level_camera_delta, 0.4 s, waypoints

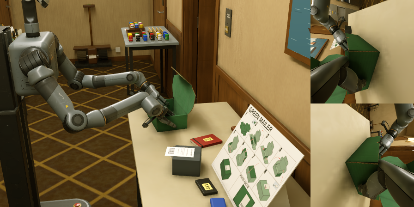R 76 776 1708, 70 71 12, -19 1 98, 4, tips 15 38 122, 25 58 123, 6 59 123, -14 60 121. L 30 771 1947, 69 70 15, -21 0 98, 4, tips 16 -43 121, 25 -63 124, 6 -63 124, -14 -63 121. Base. Camera 1605, -1 36 93, 100 2 0

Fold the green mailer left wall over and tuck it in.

R551508521501505497496t505526487i499486494m500494497r500495498 L563506525500508497496t505475487i499513496m500507497r500504499
